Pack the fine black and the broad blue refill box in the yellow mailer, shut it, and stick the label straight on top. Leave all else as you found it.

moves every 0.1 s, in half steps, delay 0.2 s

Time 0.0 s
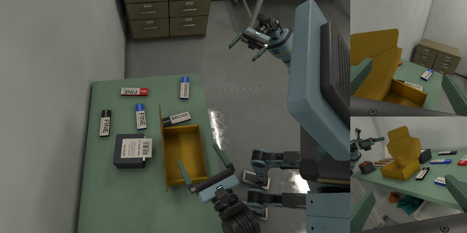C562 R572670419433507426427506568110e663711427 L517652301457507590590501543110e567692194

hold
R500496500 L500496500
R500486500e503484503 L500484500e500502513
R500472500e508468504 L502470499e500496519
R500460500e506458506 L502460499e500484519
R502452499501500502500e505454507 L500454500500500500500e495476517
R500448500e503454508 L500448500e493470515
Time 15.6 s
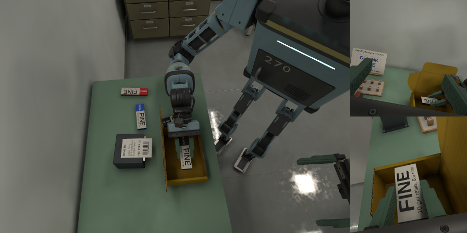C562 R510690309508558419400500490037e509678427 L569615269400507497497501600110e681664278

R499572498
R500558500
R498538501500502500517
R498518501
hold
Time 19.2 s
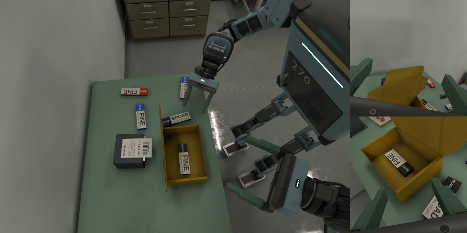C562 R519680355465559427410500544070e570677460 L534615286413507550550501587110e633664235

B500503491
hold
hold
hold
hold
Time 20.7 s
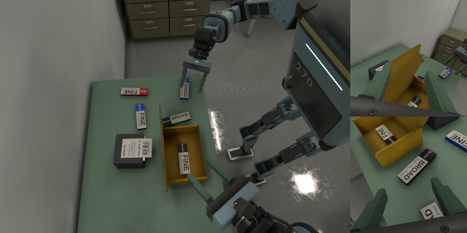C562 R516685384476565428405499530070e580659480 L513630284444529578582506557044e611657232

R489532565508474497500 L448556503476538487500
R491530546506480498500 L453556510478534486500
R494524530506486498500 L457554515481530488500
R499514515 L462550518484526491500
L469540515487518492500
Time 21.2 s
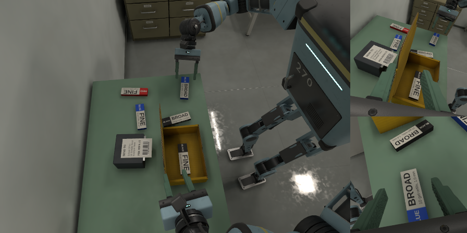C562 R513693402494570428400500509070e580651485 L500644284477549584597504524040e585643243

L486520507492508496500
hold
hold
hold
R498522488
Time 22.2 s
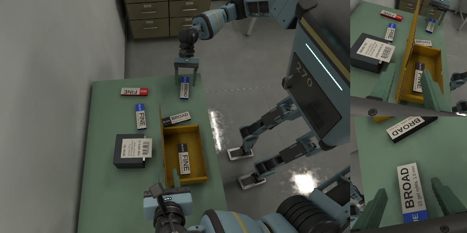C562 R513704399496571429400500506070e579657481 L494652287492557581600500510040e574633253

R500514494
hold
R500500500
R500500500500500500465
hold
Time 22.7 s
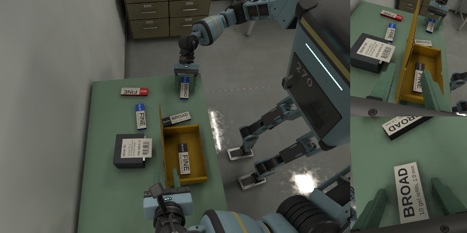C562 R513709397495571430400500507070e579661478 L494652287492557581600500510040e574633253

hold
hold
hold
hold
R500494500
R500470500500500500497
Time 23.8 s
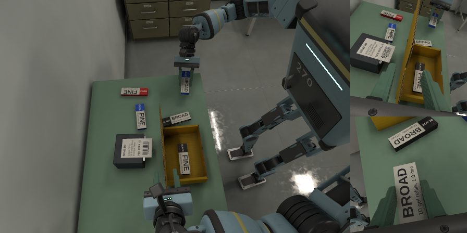C562 R513697397495571430400500507037e578657480 L494652287492557581600500510040e574633253

hold
hold
R504492469
R507484436500498500500
R507478411500496500500
R507476398
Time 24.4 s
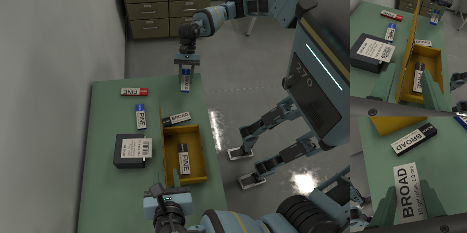C562 R513693394495571430400500507037e576656480 L494652288492557581600500510040e574634253

R510476395500498500500
R511476392500496500500
R509476393500496500500
R509476393498496501500
R509480393498494501500
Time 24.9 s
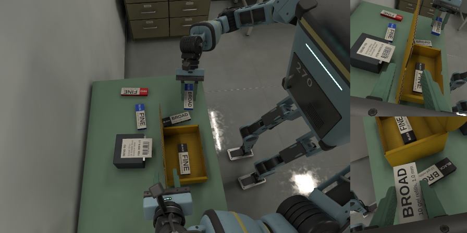C562 R515687367498571430400500503037e564664464 L494652288492557581600500510040e574633253

R511484392500494500500
R507492394500492500500
R499502394500492500500
R486516399500490500500
R476524407500490500500
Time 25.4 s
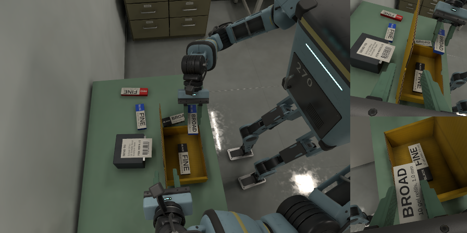C562 R518682337502571429400500497037e552668439 L494652288492557581600500510040e574633253

R473526425500492500500
R476524443498496501500
R485514469498498501500
hold
hold
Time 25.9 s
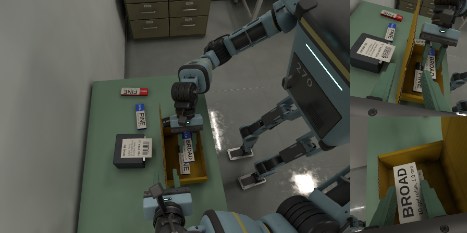C562 R512688313508571430401500489037e547666416 L494652287492557581600500510040e574633253

R499500503
R498504501
R498524501
R500546500
R500558500e521522495
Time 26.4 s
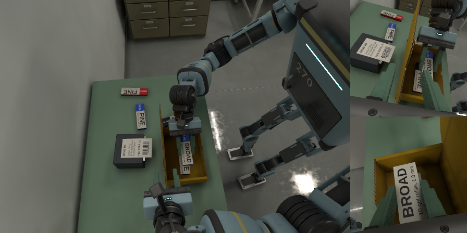C562 R511689312508571430401500489037e546666415 L494652287492557581600500510040e574633253

R500558500
R500546500
R500530500500500500517
R500514500
hold
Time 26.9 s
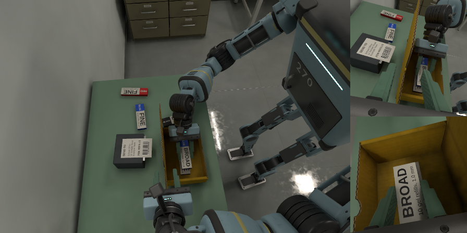C562 R511703312508571430401500489037e551671414 L494652287492557581600500510040e574633253

hold
R500494500
R500468500
R499438504
R505422526
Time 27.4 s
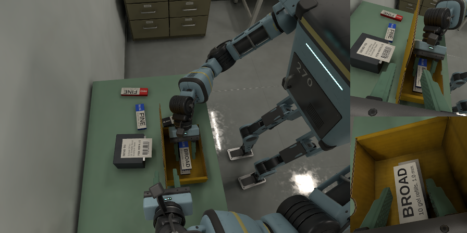C562 R512704312508571430401500489054e551671414 L494652287492557581600500510040e574633253

R509422550
R511434579498500501500
R512446600
R505456611497500499500
R492460609495500498497e517490585
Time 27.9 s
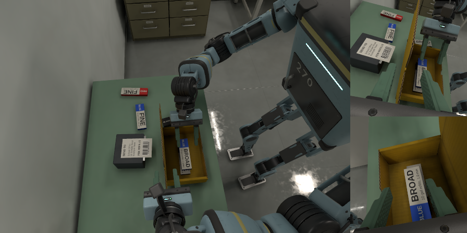C562 R513685322507570429401499489054e548667425 L494652287492557582600500510040e574633253

R474464607495498498500e516486575
R457470602496498499500
R437476592493500498500
R421482577493500498500
R410490551493500498500
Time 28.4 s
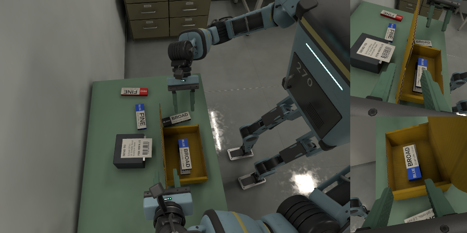C562 R508675352508567427401500489051e551663448 L494652287492557581600500510040e574633253

R403496526491500499500
R408498496492500501500
R416498472492500501500
R433498456494500500500
R452498449496502499500
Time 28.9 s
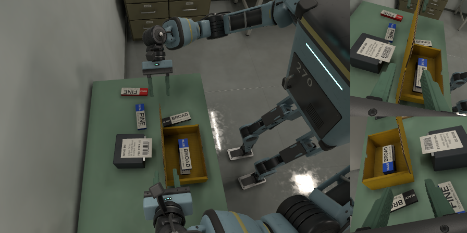C562 R484672363509561421401500489051e545656444 L494652288492557581600500510040e574633253

R475498466
R492500488
hold
R500500500498500501500
hold
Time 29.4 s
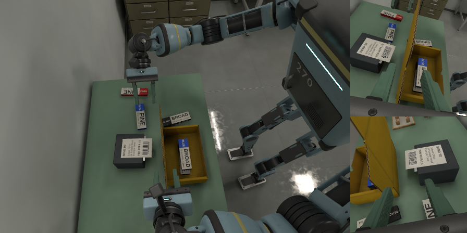C562 R473671355509558419401500489051e538651431 L494652287492557581600500510040e574633253

hold
hold
hold
R508508487 L495512517500500500494
R517514475 L491524535500500500485
R520518472 L491530541
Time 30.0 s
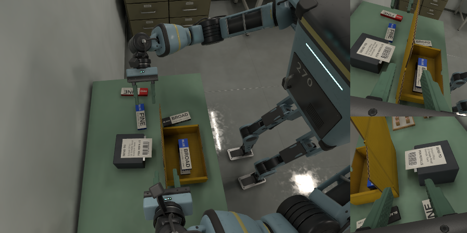C562 R473671355509557418401500489051e538651431 L494652287492557581600500510040e574633253

R519514474 L493528541500500500492
R511508483 L494526538
R504504494 L497522533
L498514520
hold
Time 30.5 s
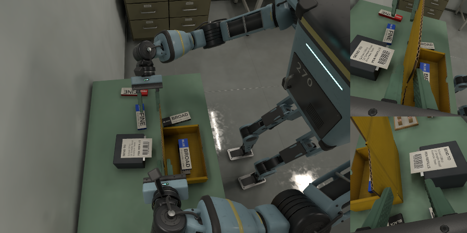C562 R478675348509557418401500489051e540655430 L492658297492557582600500510017e573638257

hold
L499500498500500500483
hold
hold
hold
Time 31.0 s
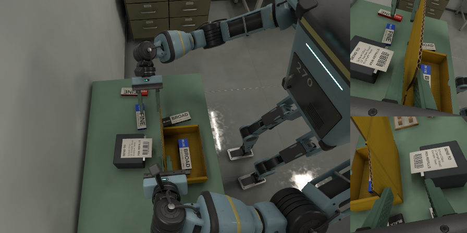C562 R478675348509557418401500489051e540655430 L492661300492557582600500510008e573639258

R503500501
R513500502
R525500504
R532500501
R535500496
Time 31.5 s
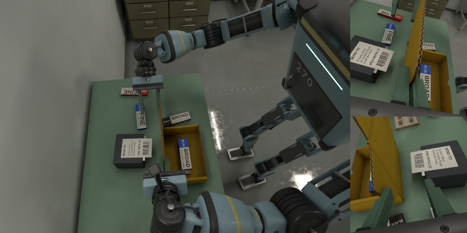C562 R479675348509557418401500489051e540656431 L492661300492557582600500509002e573639258

R536500487e516520509
R537500479
R534500469
R526500465500500500494
R520500461
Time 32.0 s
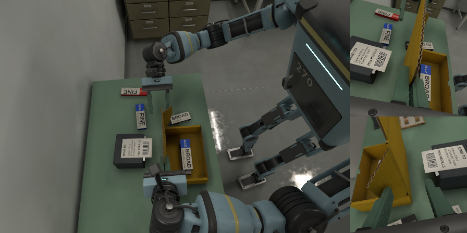C562 R488675347508557418401500490050e544660435 L493661300494557582600499507002e572638259

R514502461499500498491
R508500463
R503498465500500500488
R498498469
R499500468498498501493
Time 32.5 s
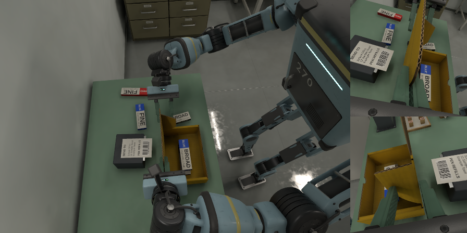C562 R492675337509557419401500490035e545662431 L492661300492558581600500510002e573639258

R493500473
R489500476
R492498484500500500500
hold
hold
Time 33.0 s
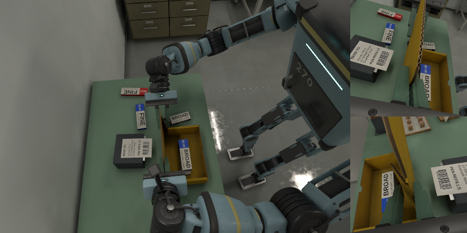C562 R491675331509557419401500489017e543660425 L492660300492558581600500510002e573639258

R498500501500500500483 L501500504500502500526
L501500502
hold
hold
hold
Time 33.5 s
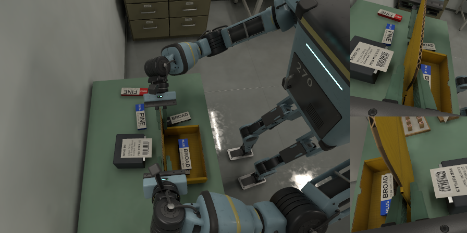C562 R490675330509558419401500489007e542660424 L492661300492557582600500509022e573639259

hold
L508516463500502500500
L514530425500504500500
L517536409
L518532417500502500500
L523520452
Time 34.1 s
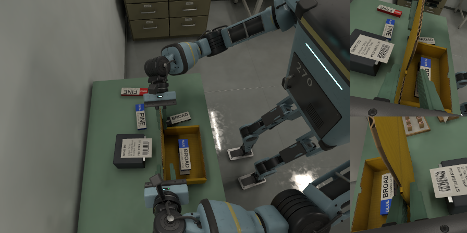C562 R490675331509558419401500489006e542660424 L493664292493557582600500508028e573638257

L530506489
L536502506
L537502515
R498500501498504501500 L535502526
R501500502499506504500 L533504535
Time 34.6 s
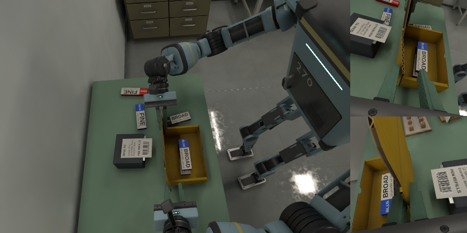C562 R491675330510558419401500487006e542660424 L500668282494557582600501507029e580642249

R511500502498506511500 L535506541e532538493
R522500503498504520500 L540510541
R532502501497504527500 L544514533
R538506499497502533500 L543518521
R542508500496500537500 L542520511
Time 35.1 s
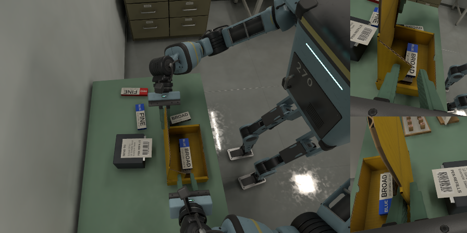C562 R493675331504558418401491489006e545662428 L510670290494558581600500508028e590652245

R543508502497500539500e540534535 L540522505
R540510501496500537500 L537526504
R540514501496500537500 L537528504
R540516501494498538500 L535528503
R539516501494498538500 L533530503
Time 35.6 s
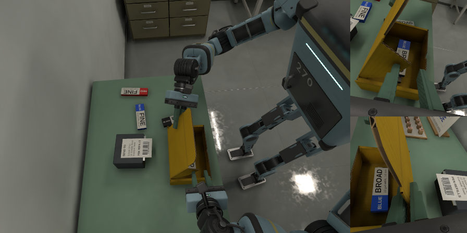C562 R504677332484553417410458490006e554671438 L522676293494558582600500507028e600659240

R534516501496500535500 L531530504
R532518501497500533500 L527528503
R530516500497500529500 L522524503
R525512500497500522500 L519516500500500500497
R515506499498500511500 L509488484500498500500
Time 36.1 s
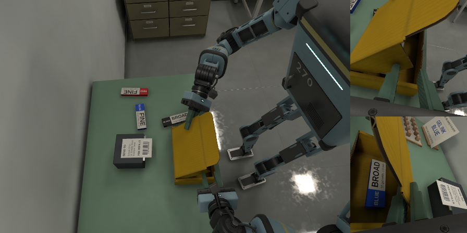C562 R513681333468542415430429492006e566678445 L531683293494557582600500507028e610663238

L497458467499490498489
R499500498498500501500 L484432461497476499500
L477418470496462499485
R500500500 L478422491495456498500
L483434517497458497500
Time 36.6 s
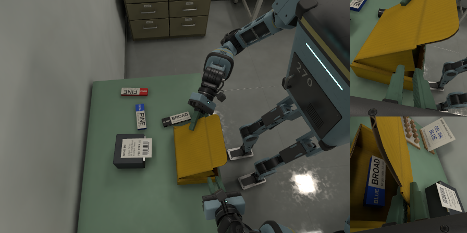C562 R517683333464539415437423492006e570680446 L531677288487558580599500517015e614660234

L488446544497460499500
L495458570497460499500
L502470590497462497500e476512517
L507482604497468497500e459522534
L508492607497472499500e449528548
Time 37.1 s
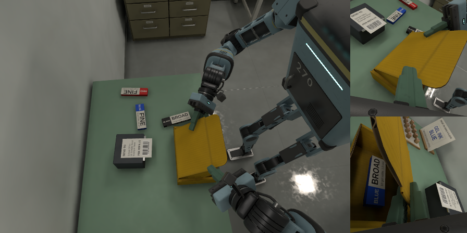C562 R517683333464538415437423492006e571680446 L527660295458562566584500554000e615656230

L509498605497474499500
L509502592499480498500
L507502569500486500500
L505502539500492500500
hold
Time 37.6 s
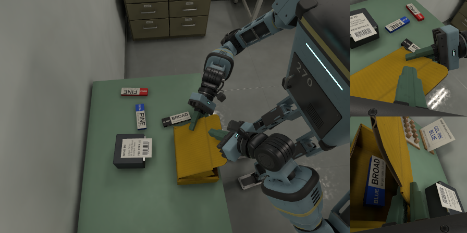C562 R517683333463538415437422492006e571680446 L530657323444564552568500573000e602663243

hold
hold
L520516502
L537530504500502500500
L539534501
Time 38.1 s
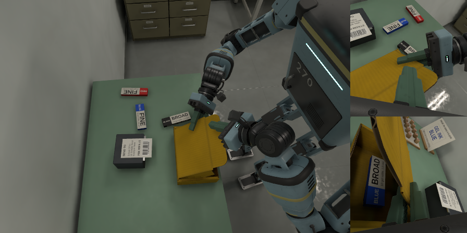C562 R517683333463538415437422492006e571680446 L531657328442564550565500576000e599664247

L532534501
L524540502
L520550502
L508554499
L496552499
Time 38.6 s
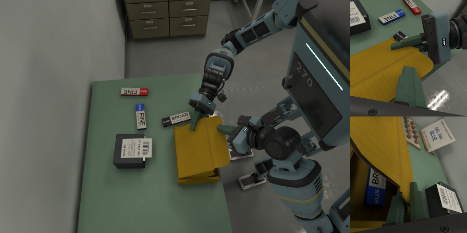C562 R517683333464538415438422491006e571680446 L539666329442563551566500575000e608669245

L482548498497500499500
L476542498
L475536496
R502496499498500501500 L478530497
R504498501497500503500 L478526497
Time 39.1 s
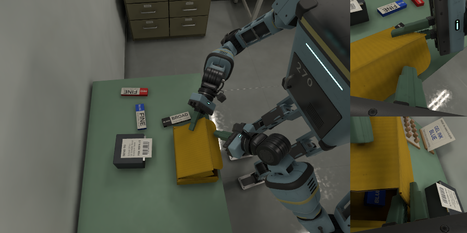C562 R517683333463538415438422491006e571680446 L537677328442563551566500575000e614673245

R506500500496500506500 L480526498
R508504499496498512500 L491528499
R513508500496498518500 L504528499
R515514501497498520500 L510526499
R515514499497498520500 L513524500
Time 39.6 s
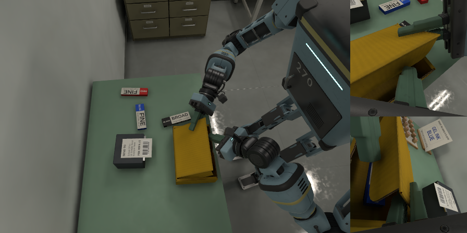C562 R517684333461536416442419492006e573681446 L533683328442564551566500575000e614674247

R513516500497498522500e533514503 L515522499
R511516500497498522500e538518499 L515516501
R509516501496498518500e534516499 L515508501
R507518502499500515500e527510499 L515496499
R505516502500500513500e523508498 L516474497
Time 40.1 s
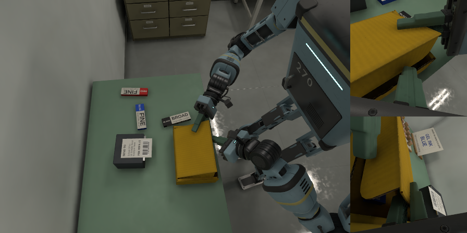C562 R519687333454525415461408494006e581685446 L538689328443564551566500575000e619676246

R503512501499500509500e518506498 L521458493
R503510501500500506500e514506497 L505452477
R503506501500500506500e511506496 L480456460
Re508504499 L459474457
L449496465
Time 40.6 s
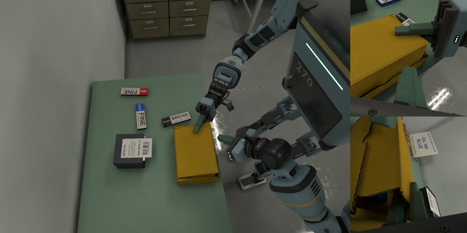C562 R521689333452519414471404495006e587688445 L542682326442564550566500575000e620673243

L463514479
R500500500 L481526488
L492520494
hold
hold
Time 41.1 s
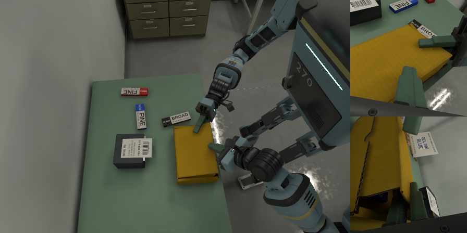C562 R521690333452519414472404495006e588688445 L532682318443564551566500575000e617670240

hold
R504498501514496504520e501502496
R511498500530492506534
R516498503541490507500
R516500509546488505500
R516500520534492501500
